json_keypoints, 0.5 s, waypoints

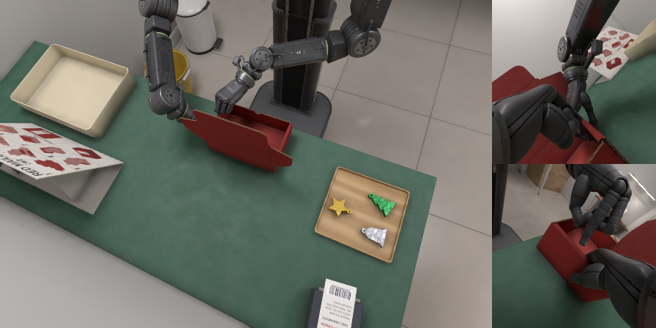R 456 -113 32, -1 1 -100, -19 98 1, 3, tips 14 49 101, 18 66 105, 4 64 104, -10 62 102, -23 69 92. L 415 -90 94, 52 -21 -83, -77 30 -56, 0, tips 18 -37 68, 15 -38 104, 5 -36 62, -8 -34 55, -19 -32 50. Base. Camera 778 244 869, -29 -22 -93, -40 91 -9
{"right": {"points": [456.7, -114.1, 151.8, 458.1, -124.5, 31.7, 453.7, -102.1, 31.9], "thumb": [14.0, 49.4, 101.3], "index": [18.1, 66.0, 105.2], "middle": [3.7, 63.9, 104.5], "ring": [-10.0, 62.2, 101.6], "little": [-22.8, 68.9, 92.3]}, "left": {"points": [352.6, -65.6, 193.6, 407.1, -87.3, 88.4, 422.5, -93.3, 99.6], "thumb": [17.7, -37.0, 67.6], "index": [14.7, -38.4, 104.0], "middle": [4.8, -36.2, 62.1], "ring": [-8.4, -33.6, 55.2], "little": [-19.0, -32.5, 50.0]}, "base": [0.0, 0.0, 0.000]}

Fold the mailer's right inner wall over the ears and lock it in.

{"right": {"points": [465.7, -112.9, 152.1, 467.0, -122.1, 32.0, 462.8, -102.5, 32.2], "thumb": [16.1, 78.0, 79.5], "index": [17.3, 42.5, 99.1], "middle": [3.7, 52.3, 101.0], "ring": [-9.9, 58.3, 100.7], "little": [-22.9, 69.8, 92.4]}, "left": {"points": [362.7, -69.2, 194.6, 417.7, -89.2, 89.4, 433.3, -94.8, 100.5], "thumb": [18.2, -37.3, 68.6], "index": [14.8, -39.8, 104.4], "ring": [-8.3, -33.6, 55.1]}, "base": [-0.1, -0.1, 0.000]}
